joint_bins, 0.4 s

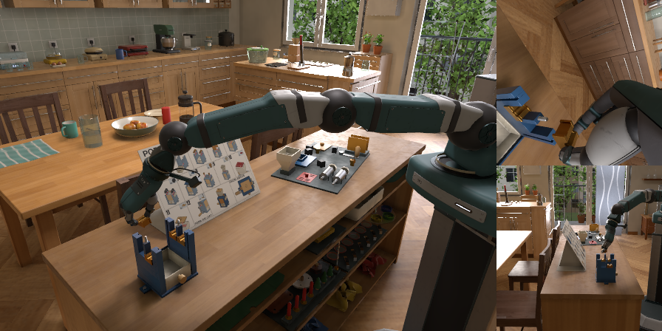R joints 13 76 28 40 -48, 834 -192 998, 2 -47 -88, 89 41 -19, 9, tips 15 30 124, 16 63 126, 7 44 63. Torso joints 739. Base. Camera 810 581 1474, -28 -86 -42, -95 31 1

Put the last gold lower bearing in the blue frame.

127 139 117 129 128 0 128 128 128 128 128 128 128 128 128 128 128 128 128
